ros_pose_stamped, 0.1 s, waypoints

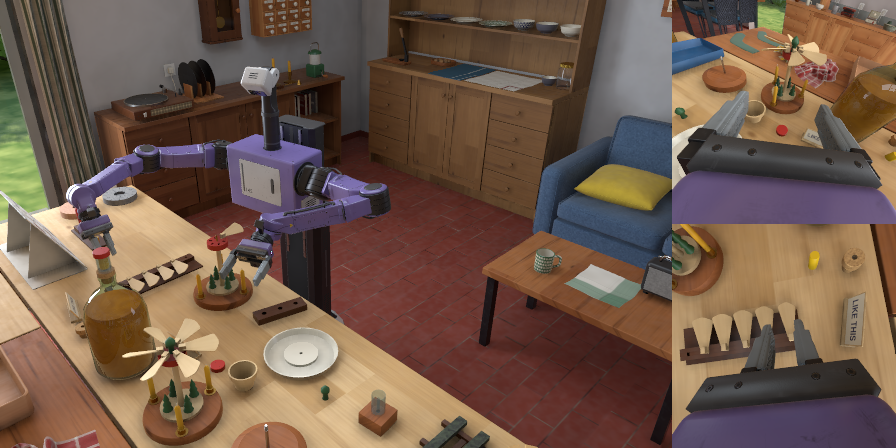R 665 -204 892, 11 59 -80, 98 -18 0, 29. L 608 358 981, 93 25 -27, 26 -97 0, 94. Base. Camera 1530 1361 1852, -72 -52 -47, -58 81 -1
right_pose: {position: {x: 0.6646, y: -0.2044, z: 0.8921}, orientation: {x: -0.729, y: -0.608, z: -0.242, w: 0.200}}
right_gripper: {position: 0.0291}
left_pose: {position: {x: 0.6081, y: 0.3584, z: 0.9814}, orientation: {x: -0.791, y: -0.104, z: -0.597, w: 0.078}}
left_gripper: {position: 0.0940}
base: {forward: 0.0000, left: 0.0000, turn_left: 0.000}

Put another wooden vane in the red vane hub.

right_pose: {position: {x: 0.6647, y: -0.2186, z: 0.8520}, orientation: {x: -0.733, y: -0.602, z: -0.243, w: 0.201}}
left_pose: {position: {x: 0.6078, y: 0.3584, z: 0.9815}, orientation: {x: -0.793, y: -0.101, z: -0.597, w: 0.076}}
base: {forward: 0.0004, left: 0.0000, turn_left: 0.000}
